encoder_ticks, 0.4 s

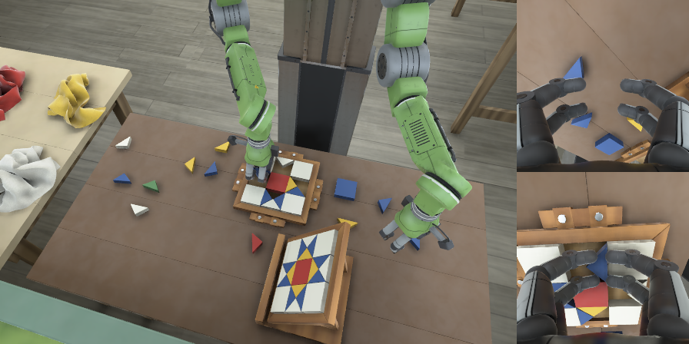R joints -30 -49 40 93 149 100 0, 236 -107 25, 0 0 -100, -100 1 0, 9, tips 19 -14 131, 18 11 131, -18 11 131, -18 -12 132. L joints 21 -38 56 72 144 110 -103, 352 301 62, 0 0 -100, 69 -72 0, 39, tips 18 28 131, 18 -28 131, -18 -28 130, -18 28 131. Torso joints 842. Base. Camera 776 88 914, -51 -19 -84, -29 96 -4
1705,1487,2500,3107,3746,3187,2050,9,19,-14,131,18,11,131,-18,11,131,-18,-12,132,2286,1621,2684,2870,3691,3301,881,39,18,28,131,18,-28,131,-18,-28,130,-18,28,131,842,0,0,2048

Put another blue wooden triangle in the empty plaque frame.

1704,1488,2500,3105,3744,3188,2049,5,19,-15,131,18,10,131,-18,10,131,-18,-11,132,2286,1621,2684,2870,3691,3301,881,40,18,27,131,18,-28,131,-18,-27,130,-18,28,131,842,0,0,2048
